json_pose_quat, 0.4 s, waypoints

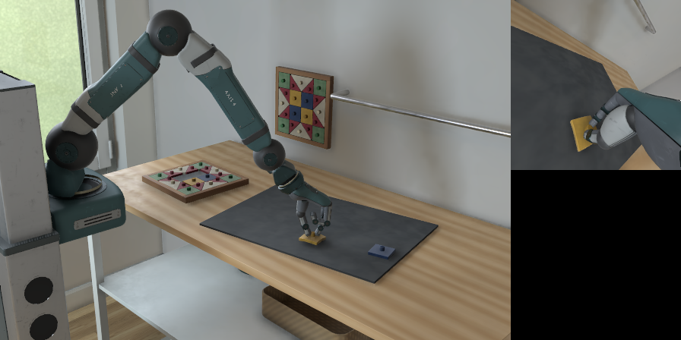R 526 -319 36, 0 0 -100, 81 -58 0, 1, tips 15 33 124, 16 56 126, 6 43 70. Base. Camera -488 -1322 710, 60 73 -34, 77 -64 0
{"arm": {"position": [0.526, -0.319, 0.036], "rotation": [0.001, 0.890, 0.456, 0.000], "gripper": 0.001, "thumb": [0.015, 0.033, 0.124], "index": [0.016, 0.056, 0.126], "middle": [0.006, 0.043, 0.070]}, "base": [0.000, 0.000, 0.000]}

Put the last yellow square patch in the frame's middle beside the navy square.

{"arm": {"position": [0.532, -0.241, 0.072], "rotation": [0.005, 0.852, 0.523, -0.010], "gripper": 0.000, "thumb": [0.016, 0.039, 0.123], "index": [0.017, 0.052, 0.125], "middle": [0.006, 0.043, 0.069]}}
